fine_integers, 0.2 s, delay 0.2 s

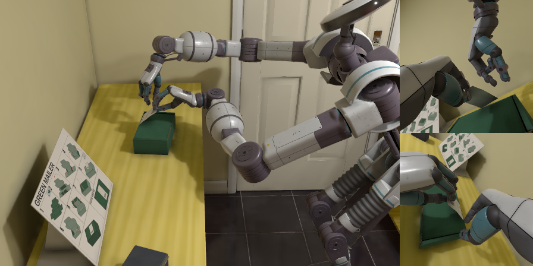R 864 -346 946, 0 1 -100, 70 71 1, 9, tips 21 37 153, 23 79 155, 9 54 92. L 834 -252 956, 83 3 -56, -56 -2 -83, 0, tips 22 -50 153, 29 -65 154, 6 -68 154. Base. Camera 765 1513 1902, -5 -85 -52, -100 7 -1
86449,-34584,94577,-11933,-29011,-192,888,2115,3720,15349,2325,7900,15511,893,5397,9234,83417,-25199,95566,-16562,15994,-8438,0,2157,-5000,15277,2940,-6532,15440,618,-6760,15396,0,0,0

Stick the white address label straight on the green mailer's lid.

86437,-34619,94583,-11933,-29011,-200,885,2107,3693,15301,2318,7886,15510,889,5414,9260,81950,-24962,93007,-16546,16031,-8465,0,2356,-5886,15019,2900,-5511,15037,641,-6332,15194,13,9,-3
